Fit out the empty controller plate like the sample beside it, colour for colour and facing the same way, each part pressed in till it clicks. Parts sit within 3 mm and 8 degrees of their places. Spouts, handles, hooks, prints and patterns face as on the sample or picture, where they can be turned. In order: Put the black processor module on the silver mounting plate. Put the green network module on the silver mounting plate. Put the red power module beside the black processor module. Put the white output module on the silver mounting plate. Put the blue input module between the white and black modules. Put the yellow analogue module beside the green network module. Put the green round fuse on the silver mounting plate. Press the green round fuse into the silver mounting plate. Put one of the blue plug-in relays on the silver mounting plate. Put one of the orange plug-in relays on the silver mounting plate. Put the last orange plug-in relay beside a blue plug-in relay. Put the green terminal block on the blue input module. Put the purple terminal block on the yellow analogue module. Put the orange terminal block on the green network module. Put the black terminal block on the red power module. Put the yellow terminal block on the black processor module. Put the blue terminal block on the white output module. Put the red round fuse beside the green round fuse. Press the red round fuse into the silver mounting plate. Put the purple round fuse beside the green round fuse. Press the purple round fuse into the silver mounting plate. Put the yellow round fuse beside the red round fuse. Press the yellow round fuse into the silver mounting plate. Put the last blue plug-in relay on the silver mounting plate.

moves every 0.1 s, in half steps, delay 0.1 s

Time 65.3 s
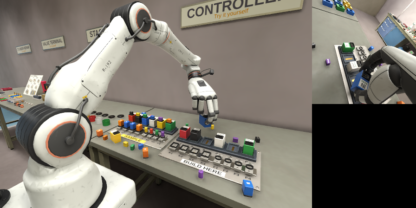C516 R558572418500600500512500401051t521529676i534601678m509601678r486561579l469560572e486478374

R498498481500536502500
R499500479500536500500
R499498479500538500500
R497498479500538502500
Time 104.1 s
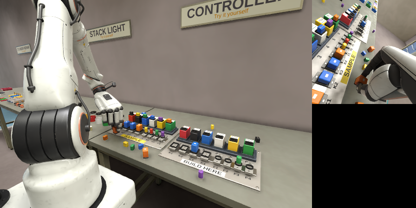C516 R451585430499600500574501433005t521547676i522584678m509563596r486558584l470558576e438461366

R603496457499494498500m500500496r499501496l500501497
R603496457499496496500
R603496457499496496500m500500496r500502497l500501498
R600496458499494498500
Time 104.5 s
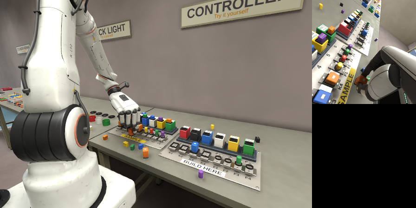C516 R471585422499600500576500436005t521547676i522585678m509563592r486559581l469559574e443457359

R600496458499494498500m500501498r500502499
R600496458501496496500
R603498457501496496500
R603496457499494496500
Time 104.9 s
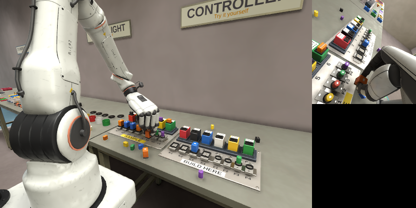C516 R495584412499600500579501439006t521547676i522585678m510564589r486561580l469559573e450454350

R601496456499494496500
R591500462499496496500
R575506469499496496500
R555508478
